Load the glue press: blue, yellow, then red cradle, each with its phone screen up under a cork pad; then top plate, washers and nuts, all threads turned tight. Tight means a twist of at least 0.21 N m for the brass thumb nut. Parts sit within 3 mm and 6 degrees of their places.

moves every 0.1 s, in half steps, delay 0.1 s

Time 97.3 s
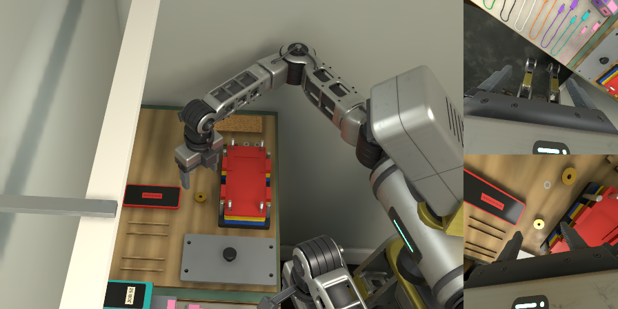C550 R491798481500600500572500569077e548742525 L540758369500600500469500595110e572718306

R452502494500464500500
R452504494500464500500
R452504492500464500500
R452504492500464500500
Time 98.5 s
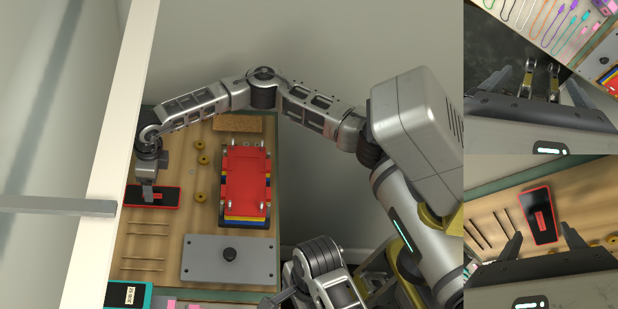C550 R462803478500600500506500600077e528745507 L540758369500600500469500595110e572718306

R500502500
hold
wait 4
R500506500
R500516500
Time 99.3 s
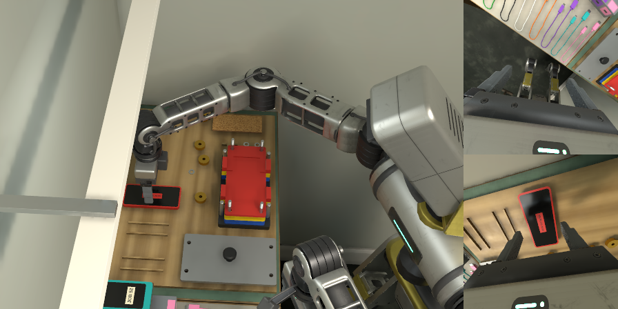C550 R462804478500600500504500600077e528745507 L540758369500600500469500595110e572718306

R500530502
R500540502
R500538500
R500526500
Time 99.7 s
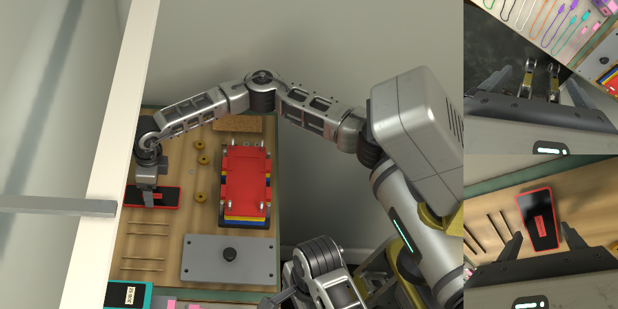C550 R462810478500600500504500600077e528747506 L540758369500600500469500595110e572718306

R500518500
R500512500
R500506500
R500502500
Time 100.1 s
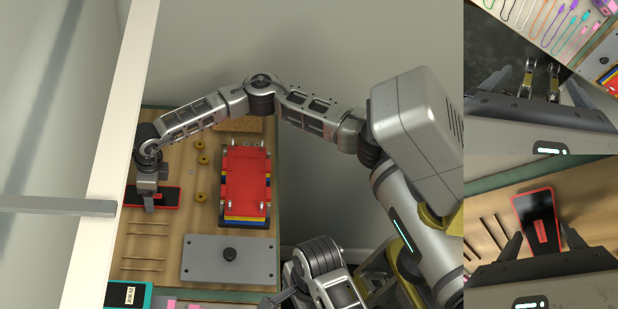C550 R462815478500600500504500600077e528749506 L540758369500600500469500595110e572718306

R500500500500500500460
R500500500500500500460
R500500500500500500460
R500500500500500500490
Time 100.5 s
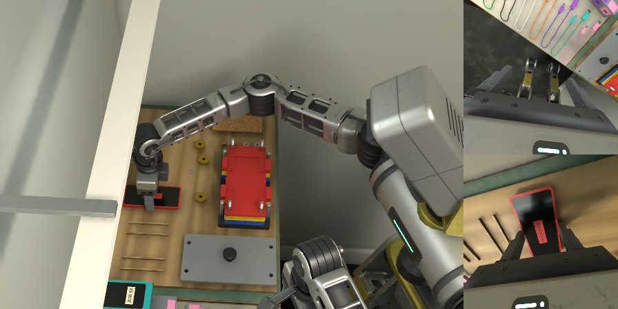C550 R462815478500600500504500600067e528749506 L540758369500600500469500595110e572718306

R500500500500500500490
R500500500500500500490
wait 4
R500492500
R500484500
R500480500500502500500
R500482500500506500500
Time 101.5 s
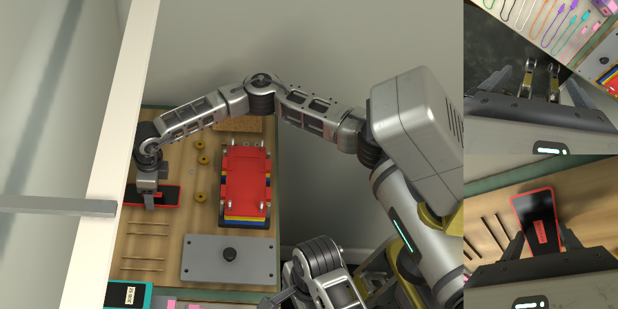C550 R462813478500600500505500600067e528748506 L540758369500600500469500595110e572718306

R502476500500514500500
R506468499500520500500
R516462501500526500500e513478518
R525460504500532500500
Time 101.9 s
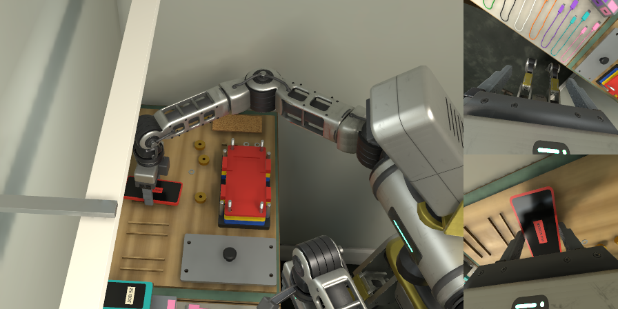C550 R463807478500600500517500599067e528747507 L540758369500600500469500595110e572718306

R535462504500534500500
R543470504500536500500
R548476506500536500500
R550480507500536498500
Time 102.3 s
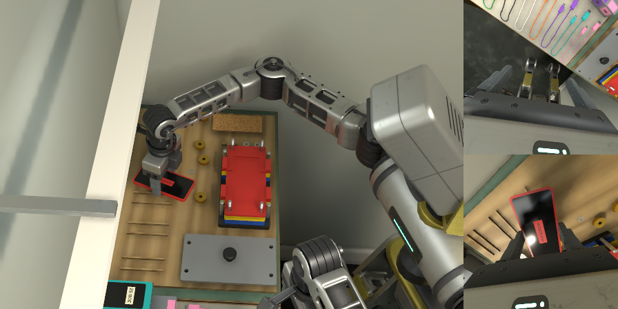C550 R471800479499600500542500591067e534743514 L540758369500600500469500595110e572718306

R550486507500536498500
R552492505500536500500
R552494507500534500500
R552496507500534500500
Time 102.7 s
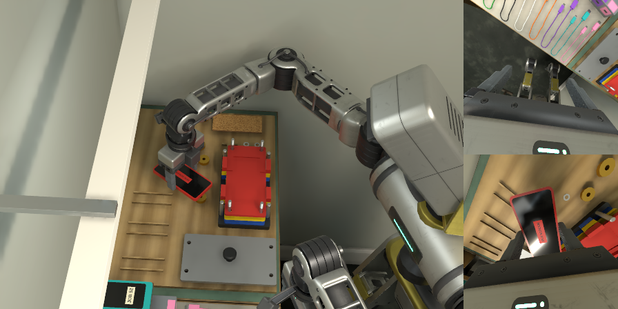C550 R483797480499600500565500576067e541742521 L540758369500600500469500595110e572718306

R552498507500536498500
R552500507500536498500
R554500506500536500500
R554500504500536500500
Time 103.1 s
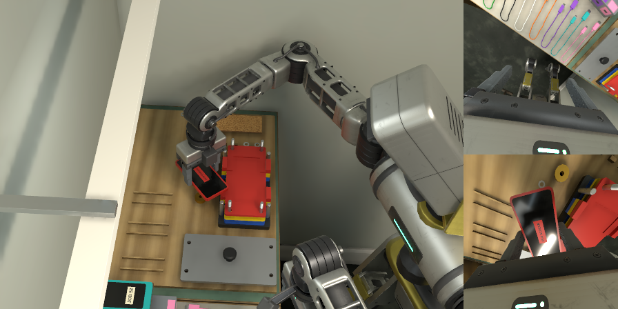C550 R495797482500600500583500555067e550741527 L540758369500600500469500595110e572718306

R552502505500534500500
R552502507500534500500
R552502507500536500500
R552502507500536498500e541502515
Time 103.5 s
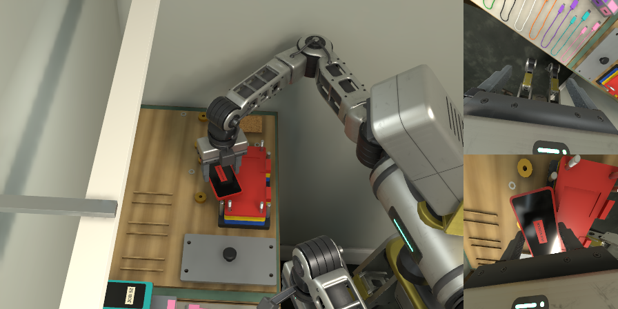C550 R506797483500600500595500531067e559741531 L540758369500600500469500595110e572718306

R552502507500534498500e539502515
R548502506500532500500e539500513
R540504505500528500500e532498510
R531504504500522500500e526500508
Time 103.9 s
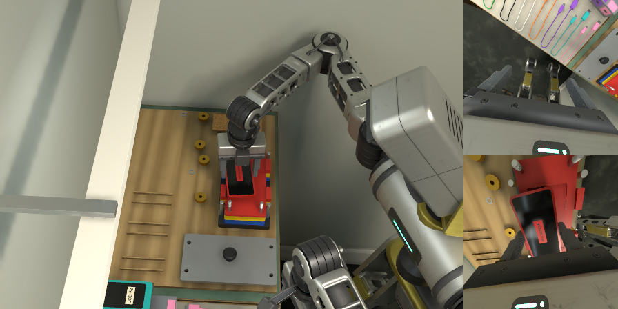C550 R517798485500600500600500505067e569741534 L540758369500600500469500595110e572718306

R519506503500512500500
R508508501500506500500
R504514499
R502516500
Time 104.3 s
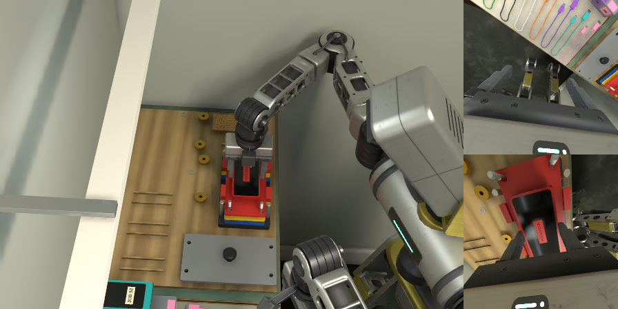C550 R521800485500600500600500496067e573741535 L540758369500600500469500595110e572718306

hold
R500502500
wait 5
R500500500
R498502500500502500500
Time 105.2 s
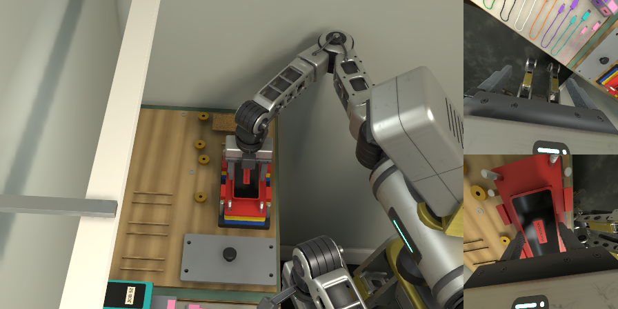C550 R521802485500600500600500496067e573740535 L540758369500600500469500595110e572718306

R500504500
R500504500
R500506500
R500506500
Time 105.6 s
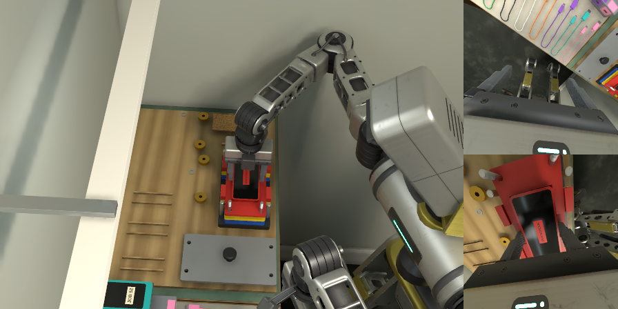C550 R521803485500600500600500495067e572740535 L540758369500600500469500595110e572718306

hold
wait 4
R502500502
R502496502
R500492500
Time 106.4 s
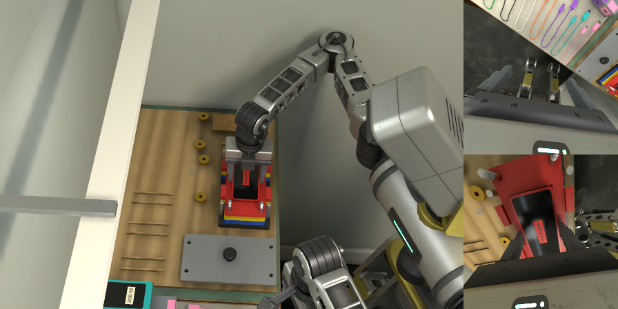C550 R521803485499600500600500495067e573740535 L540758369500600500469500595110e572718306

R498490498
R500494500
hold
R500498500
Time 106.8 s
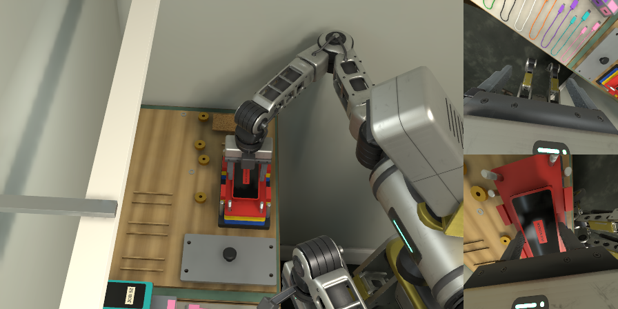C550 R521802485500600500600500496067e572740535 L540758369500600500469500595110e572718306

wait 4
R500500500
R500502500
R500504500
R500504500
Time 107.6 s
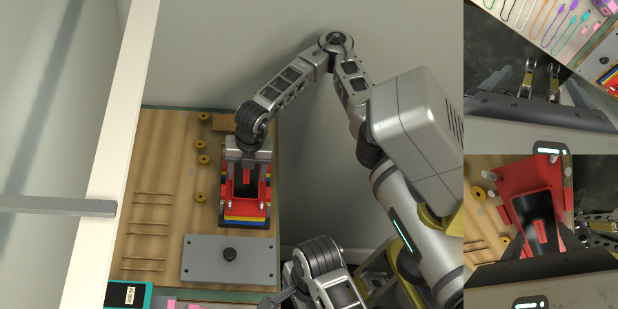C550 R521802485500600500600500496067e573740535 L540758369500600500469500595110e572718306

R500504500
R500504500
R500506500
R502506500
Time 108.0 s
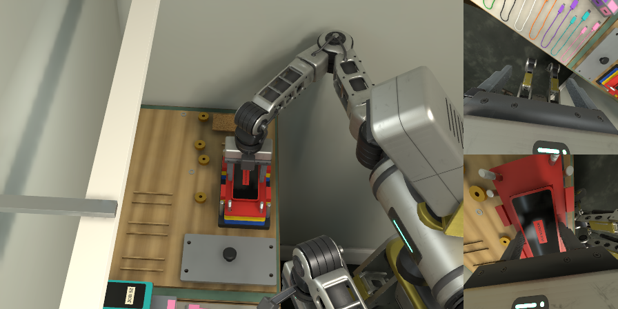C550 R521803485500600500600500496067e572740535 L540758369500600500469500595110e572718306

R502506502
hold
hold
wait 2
R502500502
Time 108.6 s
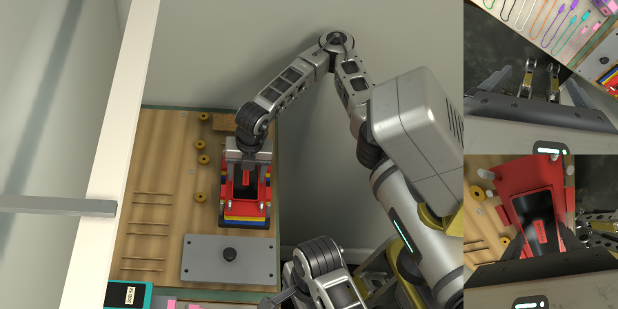C550 R521803485499600499600501495067e573740535 L540758369500600500469500595110e572718306

R502496502
R500494500
R500492498
R500494500
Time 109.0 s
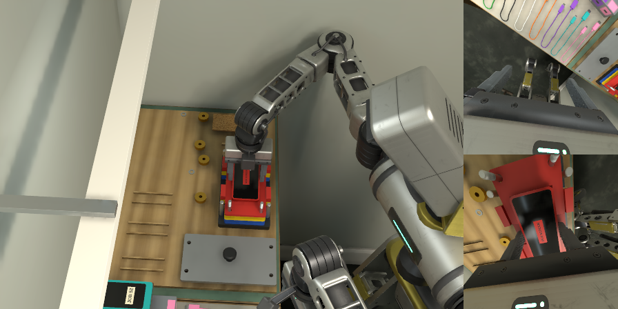C550 R521803485500600500600500496067e572740535 L540758369500600500469500595110e572718306

R500496500
hold
hold
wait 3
R500502500
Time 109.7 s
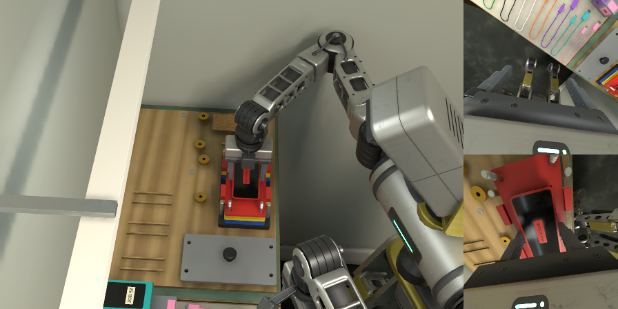C550 R521802485500600500600500496067e572740535 L540758369500600500469500595110e572718306

R500504500
R500504500
R500504500
R502506500
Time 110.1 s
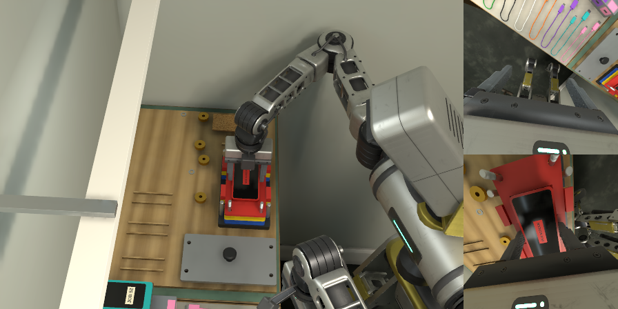C550 R521803485500600500600500496067e572740535 L540758369500600500469500595110e572718306

R502506500
R502506502
R502506502502498498500
hold
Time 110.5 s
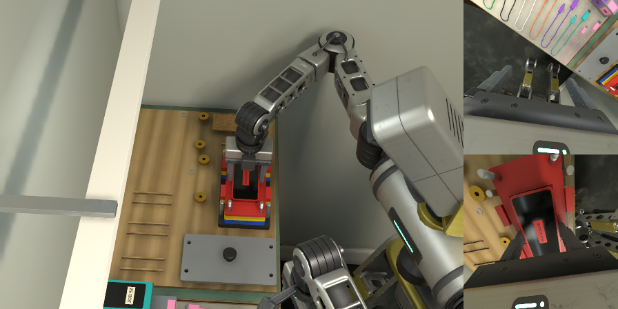C550 R521803485499600499600501495067e573740535 L540758369500600500469500595110e572718306

hold
hold
hold
R500496500
R500492500
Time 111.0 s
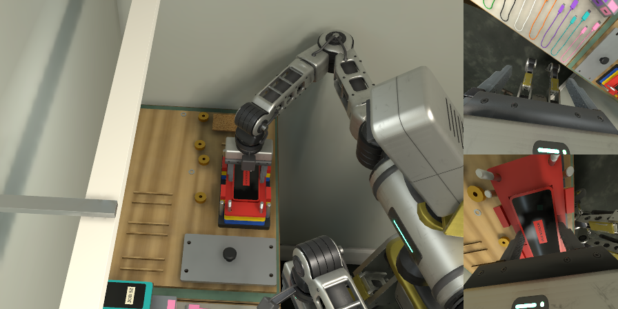C550 R521804485500600500600500496067e573740535 L540758369500600500469500595110e572718306

R498490498
R500490500
R500494500
hold
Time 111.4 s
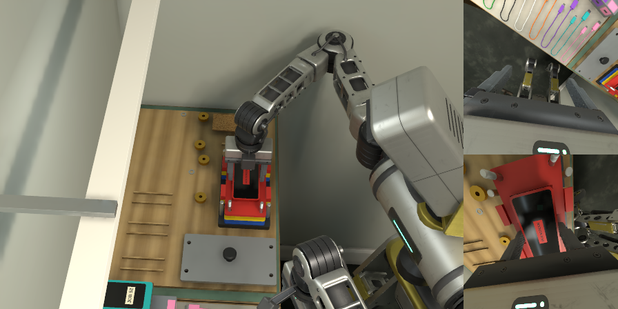C550 R521802485500600500600500496067e572740535 L540758369500600500469500595110e572718306

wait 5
R500500500
R500502500
R500504500
R500504500
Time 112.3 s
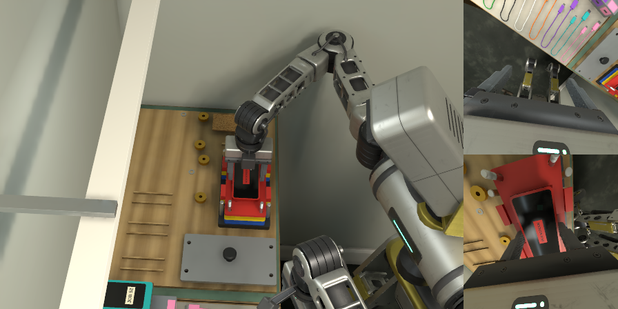C550 R521802485500600500600500496067e572740535 L540758369500600500469500595110e572718306

R500506500
R500506500
R500504500
hold
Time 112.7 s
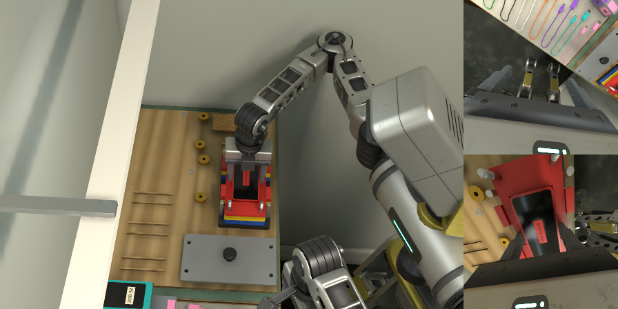C550 R521804485500600500600500496067e572740535 L540758369500600500469500595110e572718306

hold
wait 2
R500502502500500500510
R500502502500500500509
R500500500
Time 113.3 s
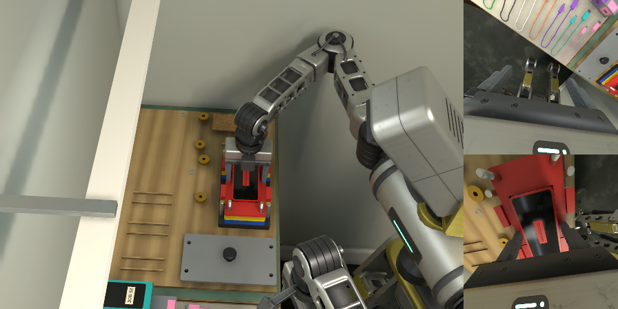C550 R521804485500600499600500496077e573740535 L540758369500600500469500595110e572718306

hold
hold
hold
R500492500
R500484500
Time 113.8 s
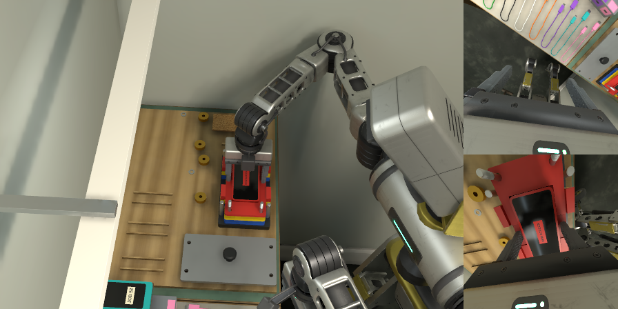C550 R521804485500600500600500496076e572740535 L540758369500600500469500595110e572718306

R500482500500502500500
R500484502500506500495
R501480504500512500500
R499474508500518500500
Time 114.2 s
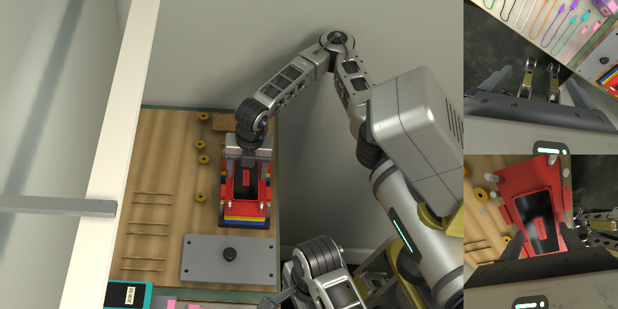C550 R521800486500600500600500493071e573740535 L540758369500600500469500595110e572718306

R497470519500524500500
R497468531500530500500
R498474543500534500500e525506506
R497482549500536500500
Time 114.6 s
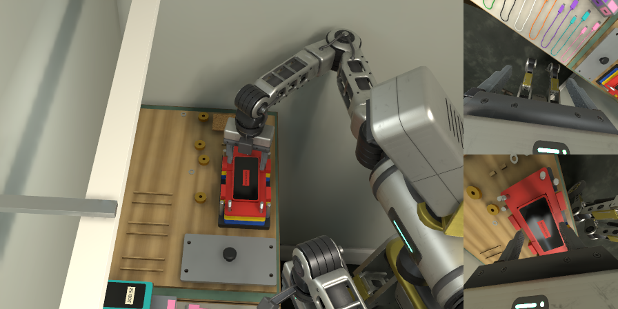C550 R521793491500600500596500473071e576740536 L540758369500600500469500595110e572718306

R497488551500536500500
R495492552502536500500
R496498554502534500500
R496500554500534500500
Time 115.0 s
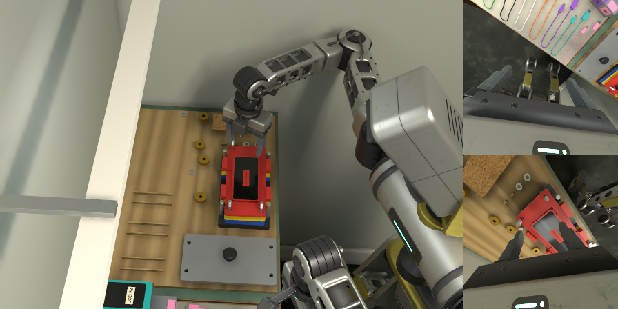C550 R520791502500600500585500448071e582740537 L540758369500600500469500595110e572718306

R496500554500536500500
R496502554500536500500e514504501
R495506552502534500500e514506501
R497506551502534500500
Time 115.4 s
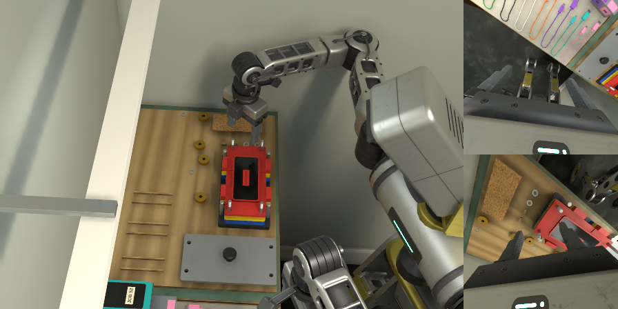C550 R519791514500600499568500426071e587740537 L540758369500600500469500595110e572718306

R497506551500534500500
R496508554500536500500
R496510554500536500500
R497512551502534502500
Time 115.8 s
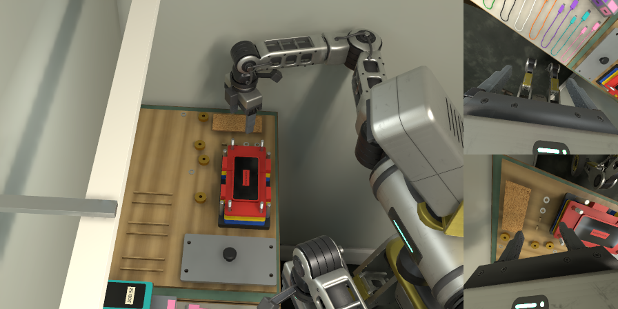C550 R518793526500600500545499411071e589740537 L540758369500600500469500595110e572718306

R497514549502534502500
R497518549500534500500e496504501
R496524545500534500500e496508501
R495526541500534500500
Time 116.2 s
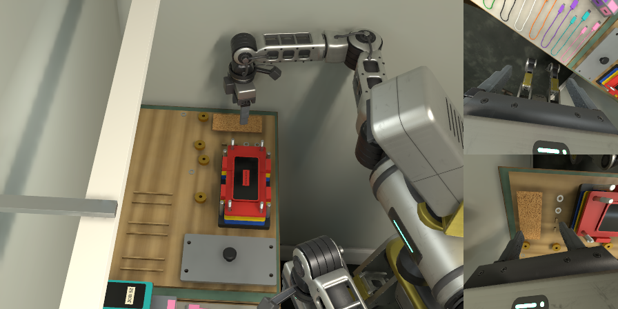C550 R517796537500600500520500402071e589740537 L540758369500600500469500595110e572718306

R497528531500530500500
R500528520502524500500
R498522511502516502500
R498514502500510502500
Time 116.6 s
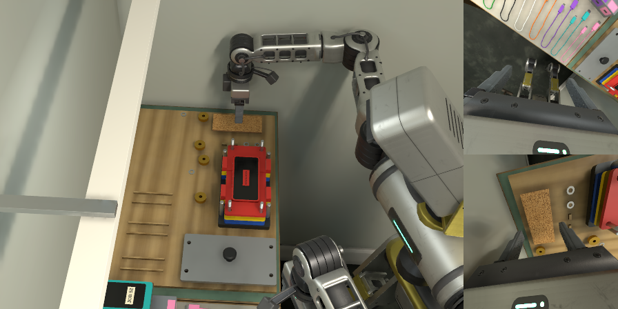C550 R517803543500600500499500400071e588740537 L540758369500600500469500595110e572718306

R500506500500504500500
hold
hold
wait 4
R500508500
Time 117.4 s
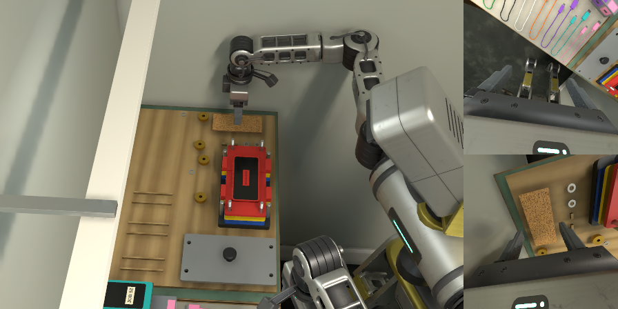C550 R516804543500600500496500400071e588740537 L540758369500600500469500595110e572718306

R500518500
R500530500
R500540500
R500536500
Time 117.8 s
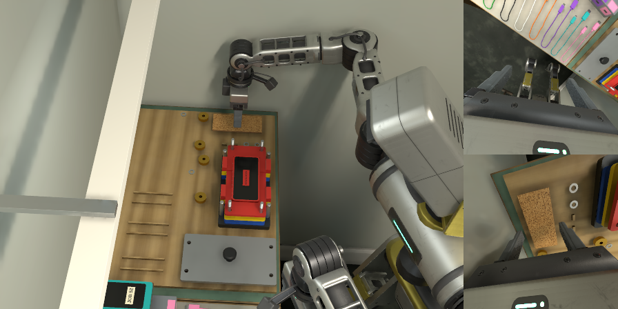C550 R516808543500600500496500400071e587740537 L540758369500600500469500595110e572718306

R500526500
R500518500
R500512500
R500506500
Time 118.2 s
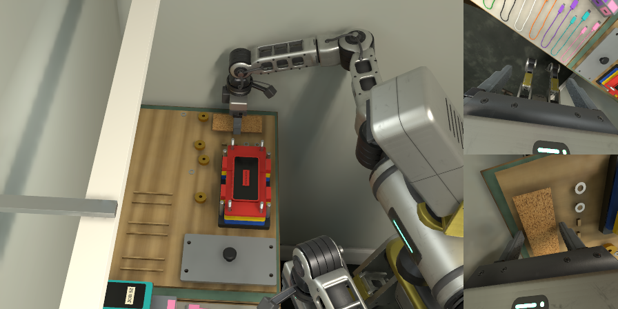C550 R516814543500600500496500400071e586740537 L540758369500600500469500595110e572718306

hold
hold
R500500500500500500460
R500500500500500500460
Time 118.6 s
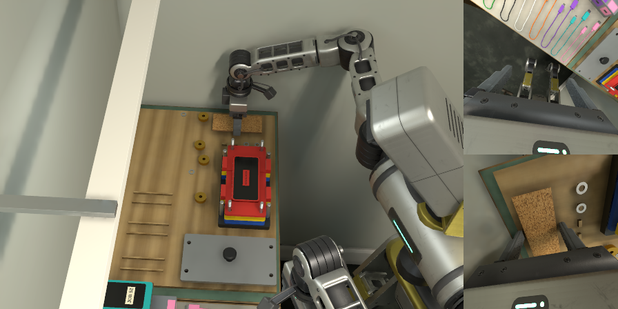C550 R516815543500600500496500400071e586740537 L540758369500600500469500595110e572718306

R500500500500500500490
R500500500500500500490
R500500500500500500490
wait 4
R500492500
R500482500500498500500
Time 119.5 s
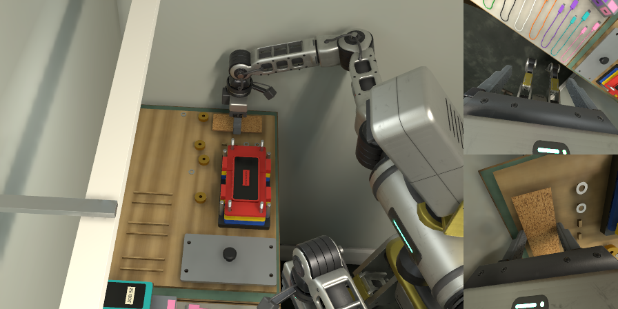C550 R516815543500600500496500400061e586740537 L540758369500600500469500595110e572718306

R500480500500496500500
R502480500500492500500e504504501
R500472498500484500500e508506501
R499460496500478500500e508504499
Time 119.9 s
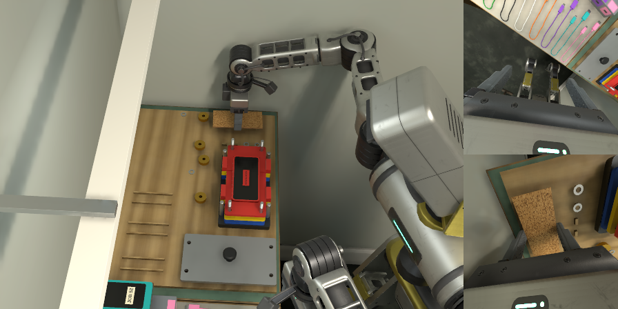C550 R517810543500600500501500400061e587740537 L540758369500600500469500595110e572718306

R500448490500470500500
R501442484500464500500
R503444473500464498500
R503450463500464498500
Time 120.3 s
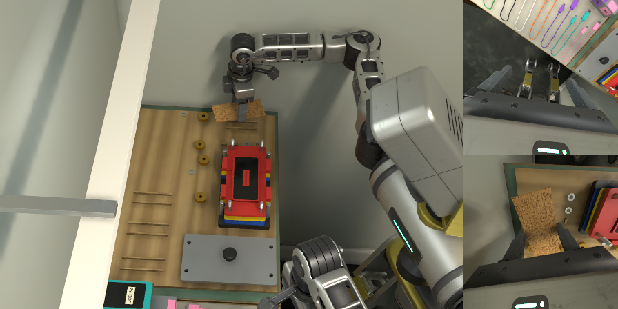C550 R517798540499600500525500403061e589740537 L540758369500600500469500595110e572718306

R504464453500462500500
R504478442500462500500
R505488438498464498500e496506501
R505492436498464498500
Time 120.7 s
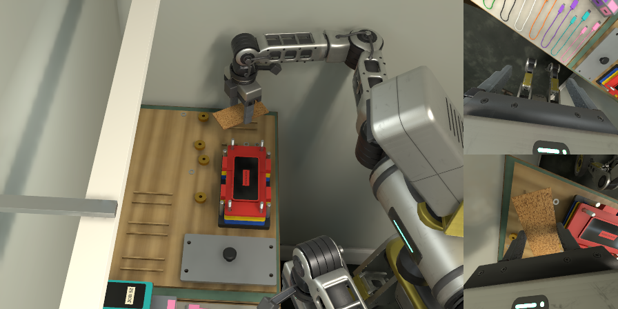C550 R518791529500600501552501414061e590740537 L540758369500600500469500595110e572718306

R505494436500462500500
R504496434500462500500
R504496434498464500500
R505494436498464500500
